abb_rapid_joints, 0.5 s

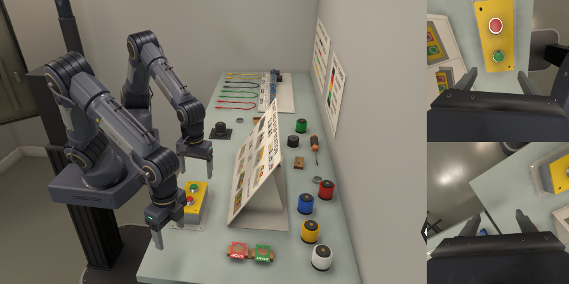R joints 10 19 -20 96 -14 57 -1, 409 -431 117, -1 0 -100, 37 93 0, 76. L joints -59 56 -22 79 4 61 122, 409 -145 110, 0 -1 -100, -99 16 0, 88. Torso joints 520. Base. Camera 669 -996 769, -19 83 -52, 98 20 -4
T_ROB_R: MoveAbsJ [10.3,19.3,-20.2,96.1,-13.5,57.2,-0.8], vmax, fine, tool0;
T_ROB_R: g_MoveTo 76.3;
T_ROB_L: MoveAbsJ [-59.1,55.6,-21.6,79.3,4.3,61.0,122.4], vmax, fine, tool0;
T_ROB_L: g_MoveTo 88.2;
Set_torso [520.1];
Set_base [0.0,0.0,0.0];

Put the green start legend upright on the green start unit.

T_ROB_R: MoveAbsJ [8.3,37.2,-14.2,71.0,-11.3,66.5,-6.9], vmax, fine, tool0;
T_ROB_L: MoveAbsJ [-46.7,40.4,-16.1,96.8,-7.6,55.2,87.9], vmax, fine, tool0;
